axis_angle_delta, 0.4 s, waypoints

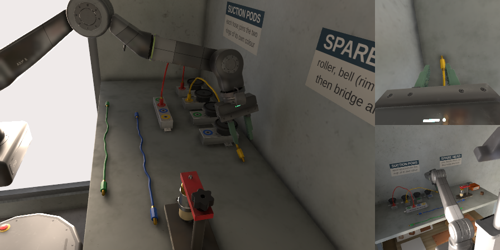R 840 -213 77, 27 -24 -93, -96 5 -29, 35. Base. Camera 497 -794 483, 24 83 -50, 97 -25 6

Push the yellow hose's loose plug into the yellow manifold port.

position: 0.0 0.1 -5.0; rotation: 0.44 0.08 0.90 1.7; gripper: 3.3
base: 0.0 0.0 0.0
